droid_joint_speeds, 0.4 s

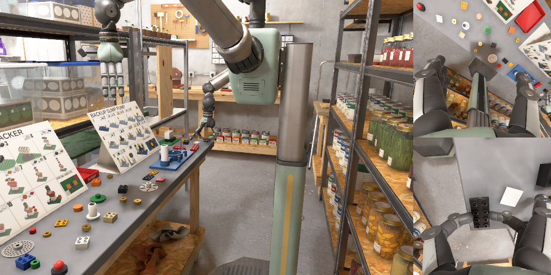R joints 73 80 -107 108 -56 -14 113, 375 -457 16, 4 0 -100, 100 2 4, 25, tips 0 -25 129, 23 94 136, 0 18 130, -23 97 134. L joints 154 53 -143 108 -84 33 -107, 464 386 398, 0 -1 -100, 54 -84 0, 126, tips 0 76 145, 23 -74 147, 0 -74 147, -23 -74 147. Torso joints 819. Base. Camera -94 1280 502, 25 -93 -25, -96 -26 1

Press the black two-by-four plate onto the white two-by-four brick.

[0.44, -0.14, -0.07, -0.03, -0.34, 0.16, 0.19, 0.92, 0.000, 0.006, -0.002, 0.000, -0.017, 0.009, 0.000, -0.014, -0.004, 0.000, -0.013, 0.009, 0.00, -0.01, 0.00, -0.02, -0.01, 0.01, -0.01, 0.00, 0.000, 0.000, 0.000, 0.000, 0.000, 0.000, 0.000, 0.000, 0.000, 0.000, 0.000, 0.000, -0.006, 0.000, 0.000, 0.000]
